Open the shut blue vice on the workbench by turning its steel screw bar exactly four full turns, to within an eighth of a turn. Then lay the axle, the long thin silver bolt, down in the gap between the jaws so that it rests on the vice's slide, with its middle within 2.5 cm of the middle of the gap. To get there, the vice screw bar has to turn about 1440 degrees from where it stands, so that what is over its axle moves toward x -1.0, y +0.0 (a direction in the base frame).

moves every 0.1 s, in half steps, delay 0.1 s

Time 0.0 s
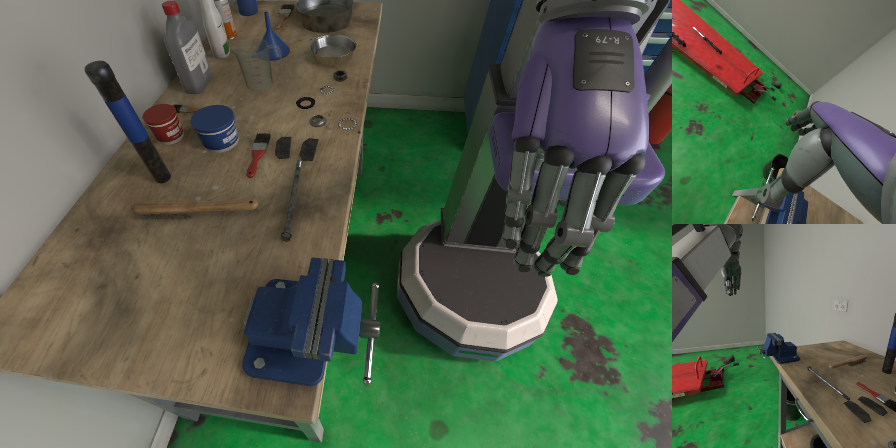C553 R541558296500600500486500401093t515490622i521603619m504605623r487605619l472601598e555524338

hold
Rm500499500
Ri498500500m500485501r500493502l500498501
Ri496500500m500461494r500464501l501481507
Ri495500500m501442477r501442485l504457503
Rm502449466r503439464l509440482
Rm502470470r504461462l509452467
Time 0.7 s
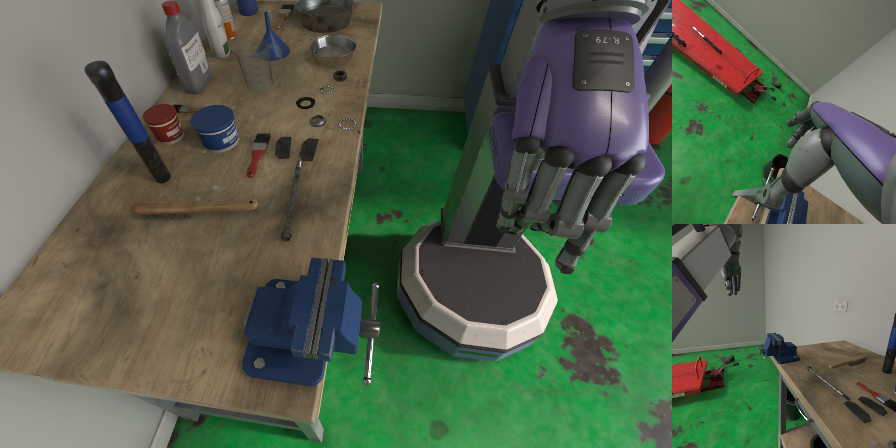C553 R541558296500600500486500401075t515490622i517603619m505555611r487558615l474571605e555524338

Rm501489484r503484472l507474470
Rm501497494l503492484
Rm500499498l502498495
R501504504499504502500r500499498l501500498
R502514508497508505500m500500499r500500498
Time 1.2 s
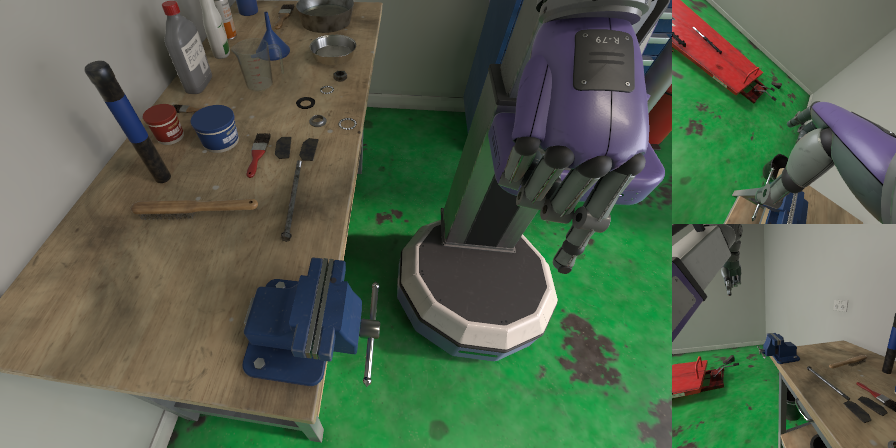C553 R541558296500600500485500401065t515490622i516603619m506536588r491532580l482532572e555524338

R506534513495520514500r500500498
R507558519494534522500
R508574521492546531500
R507582517492552533500
R500584508495556535500
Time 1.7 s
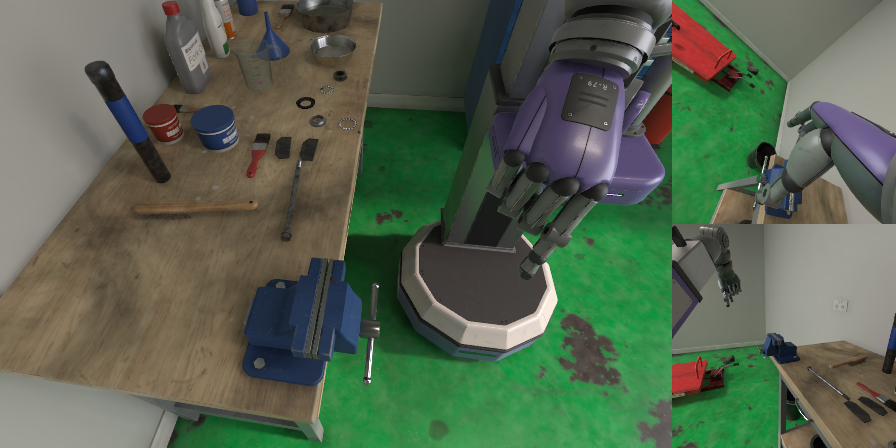C553 R542570299484599497463492408065t515490622i516603619m506536587r491532578l482533571e567535342

R496584501497560536500
R493586496499562535500
R488586495499562535500
R484590496499562535500
R479594499500560537500
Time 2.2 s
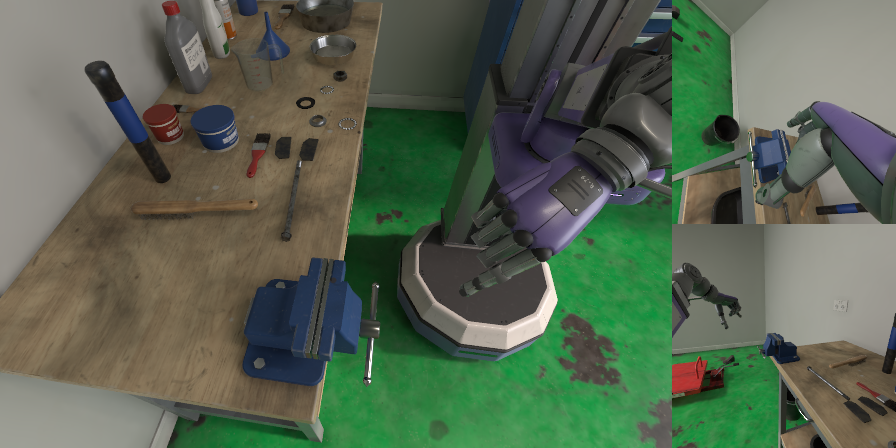C553 R539590300460591509428475435065t515490622i516603619m506536587r491532578l482533571e586560336

R474602505498558540500
R473606513497556542500
R471614524493552545500
R469618533492550548500
R468618535490544548500
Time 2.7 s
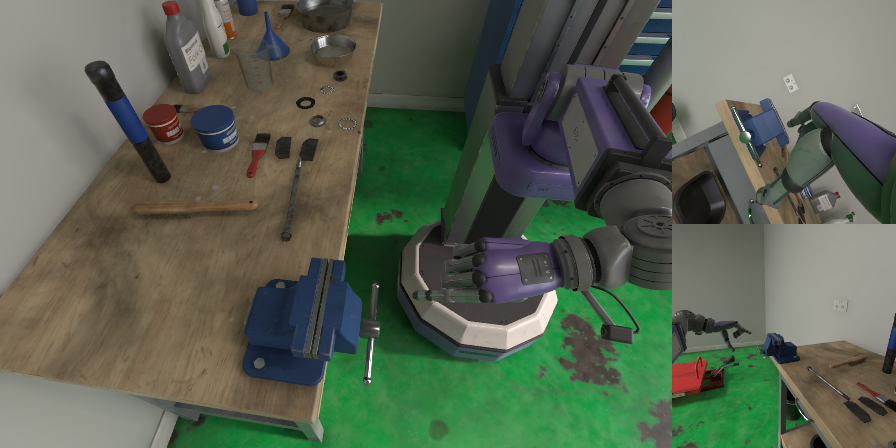C553 R532614303441575529420447472065t515490622i516603619m506536587r491532578l482533571e593590323

R468612535490540548500
R473590530492530539500
R480560520495520526500
R490532511495512514500
hold
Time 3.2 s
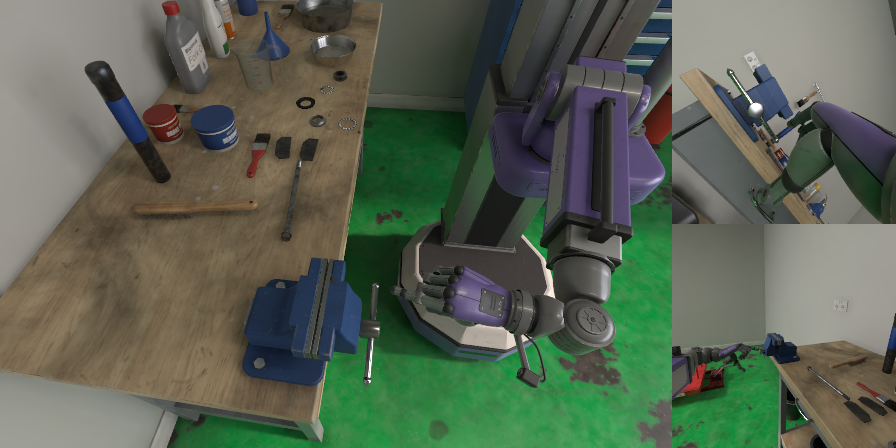C553 R526635310429557542436423495065t515490622i516603619m506536587r491532578l482533571e590622318

hold
R498498501500500500500
hold
hold
R501500502
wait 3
R479498506
R461498508502500499500
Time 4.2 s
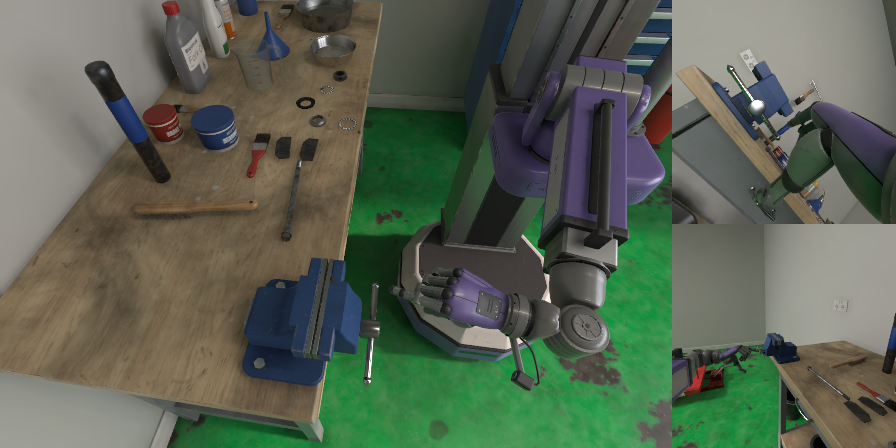C553 R526636311429556542437422497065t515490622i516603619m506536587r491532578l482533571e589624317

R453500510
R463504510
R476518512
R490536515
R496562509
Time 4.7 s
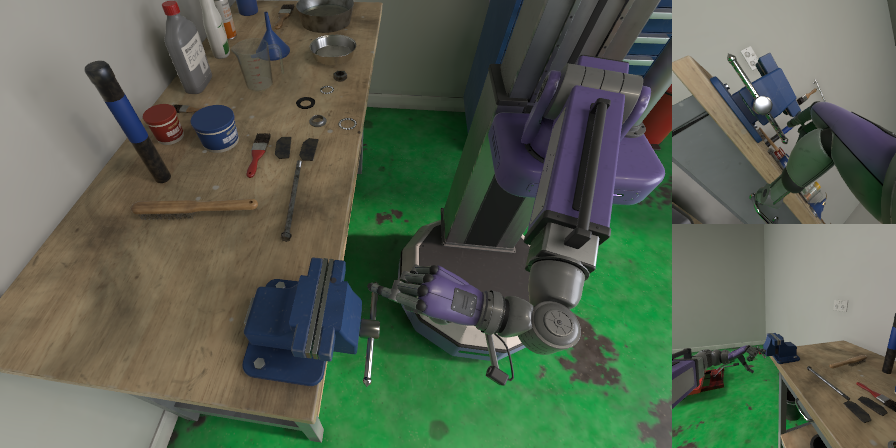C553 R517638313429556543437422496065t515490622i516603619m506536587r491532578l482533571e582625318

R499580496
R497588472
R492588446i502494503
R489568420i503493503
R487542402i505493503
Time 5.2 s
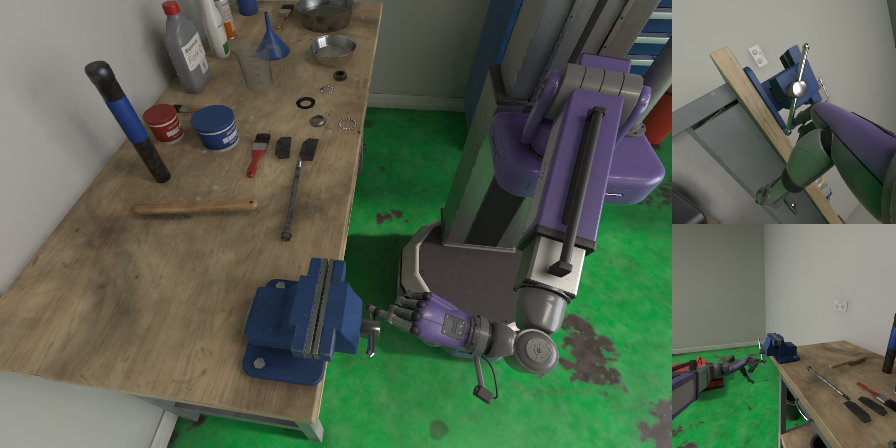C553 R516655308428555543438422497067t515490622i512607617m506536587r491532578l482533571e581640314

R485508394i506494503
R484476399i507496502
R486444415i507500501
R489418435i506504500
R493402465i505508498
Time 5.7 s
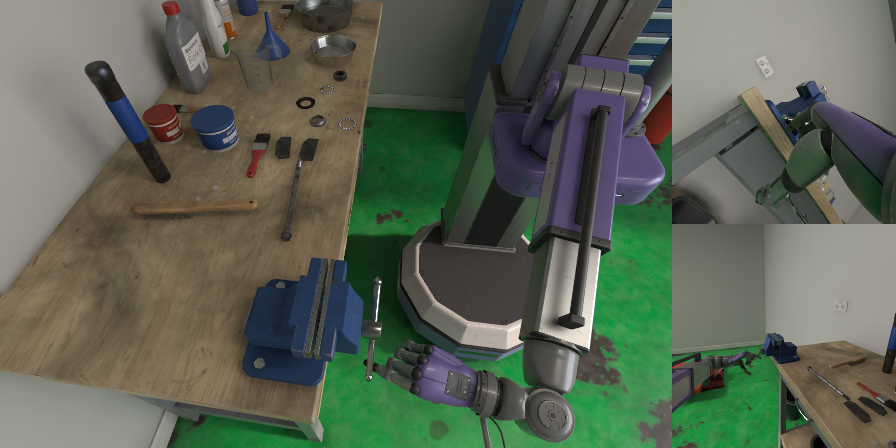C553 R514652286429555543438422497060t515490622i516593621m506536587r491532578l482533571e578641293

R499394496i504512497
R504398532i502515496
R508410560500500500500i502517495
R512436586i501517494
R514462600i498514494
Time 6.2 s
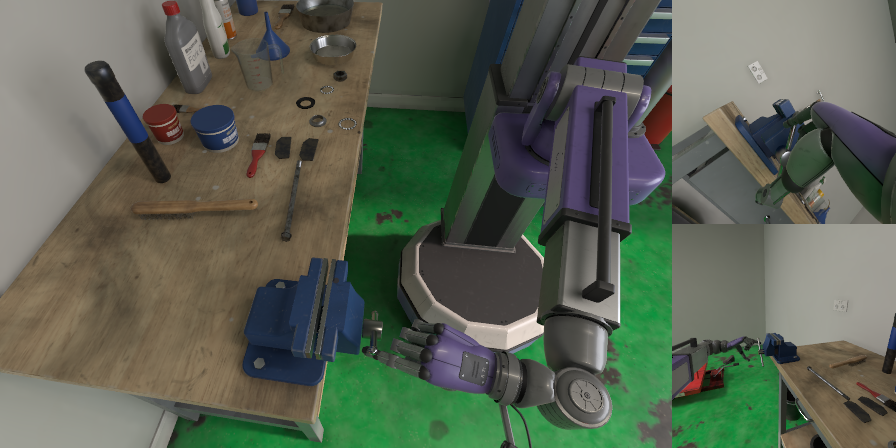C553 R514631290429556543436423496064t515490622i522601620m506536587r491532578l482533571e578622294

R517498605i496509495
R516528599i494505497
R513560581i493500499
R510582561i493496501
R506596530i493490504
